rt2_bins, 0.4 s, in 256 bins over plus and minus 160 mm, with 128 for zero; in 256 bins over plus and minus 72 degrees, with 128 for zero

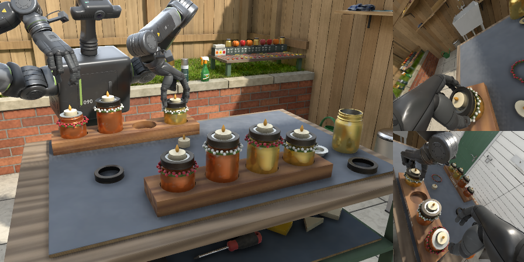R 363 -182 1077, 2 1 -100, 94 34 2, 49, tips 15 14 125, 24 79 126, 6 78 126, -10 40 66, -22 39 59. L 446 138 977, 0 2 -100, 11 -99 -2, 67, tips 15 -6 124, 24 -87 125, 6 -88 125, -9 -40 59, -21 -41 53. Base. Camera 1361 -455 1290, -75 56 -36, 60 80 0

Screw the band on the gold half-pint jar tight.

0 128 128 128 128 128 128 124 128 128 128 128 128 128 128 128 128 128 128 128 128 128 128 128 128 128 128 128 49 117 128 128 128 128 128 128 128 128 128 128 128 127 128 127 126 128 128 128
